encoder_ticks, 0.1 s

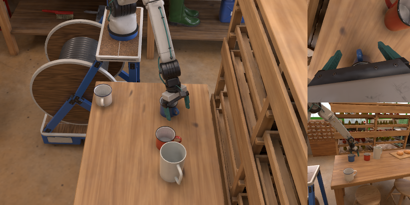R joints 66 38 102 15 22 -28, 535 -640 824, 22 -26 -94, -77 -64 0, 110. Camera 394 -1707 2012, 2 69 -73, 100 1 3
2794,2477,3208,2218,2294,1724,110

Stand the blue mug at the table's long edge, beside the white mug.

2793,2492,3208,2221,2275,1719,70
